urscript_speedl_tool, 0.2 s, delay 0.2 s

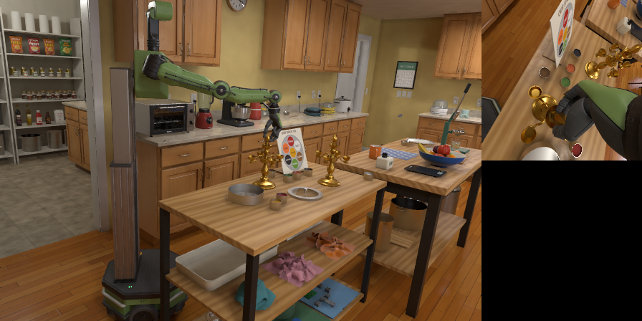R 165 366 1861, -42 84 -34, 70 54 47, 27, tips 14 24 124, 24 64 126, 6 68 126, -10 43 56. Base. Camera 640, 1 26 97, 100 -5 0

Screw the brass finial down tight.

speedl(in_tool([-0.006, -0.003, 0.002, 0.04, 0.81, 1.13]), a=5)
rq_move(223)
set_thumb([0.000, 0.000, 0.000])
set_index([0.000, 0.000, 0.000])
set_middle([0.000, 0.000, 0.000])
set_ring([0.000, 0.000, 0.000])
set_base([0.000, 0.000, 0.00])
